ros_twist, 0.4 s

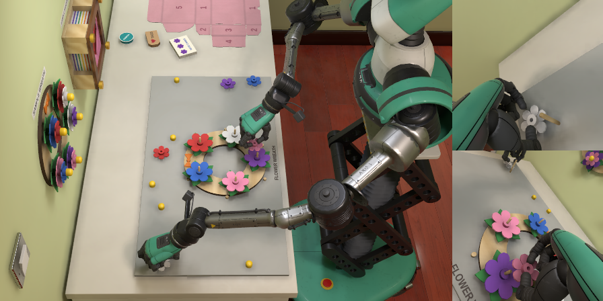R 386 5 84, 1 0 -100, 89 46 1, 6, tips 17 30 106, 18 60 108, 6 44 71, -10 40 63, -21 39 57. L 652 368 26, 0 0 -100, -100 -9 0, 16, tips 17 -25 107, 17 -69 108, 6 -43 74, -10 -40 66, -21 -39 60. Base. Camera 521 1194 1491, -3 -64 -77, -100 1 2

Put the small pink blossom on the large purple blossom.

right_twist: {linear: {x: -0.019, y: 0.023, z: -0.028}, angular: {x: 0.00, y: 0.00, z: 0.07}}
right_gripper: {position: 0.006}
right_thumb: {thumb_x: 0.000, thumb_y: 0.000, thumb_z: 0.000}
right_index: {index_x: 0.000, index_y: 0.000, index_z: 0.000}
right_middle: {middle_x: 0.000, middle_y: 0.000, middle_z: 0.000}
right_ring: {ring_x: 0.000, ring_y: 0.000, ring_z: 0.000}
right_little: {little_x: 0.000, little_y: 0.000, little_z: 0.000}
left_twist: {linear: {x: 0.000, y: 0.000, z: 0.000}, angular: {x: 0.00, y: 0.00, z: 0.00}}
left_gripper: {position: 0.017}
left_thumb: {thumb_x: 0.000, thumb_y: 0.000, thumb_z: 0.000}
left_index: {index_x: 0.000, index_y: 0.000, index_z: 0.000}
left_middle: {middle_x: 0.000, middle_y: 0.000, middle_z: 0.000}
left_ring: {ring_x: 0.000, ring_y: 0.000, ring_z: 0.000}
left_little: {little_x: 0.000, little_y: 0.000, little_z: 0.000}
cmd_vel: {linear: {x: 0.000, y: 0.000}, angular: {z: 0.000}}
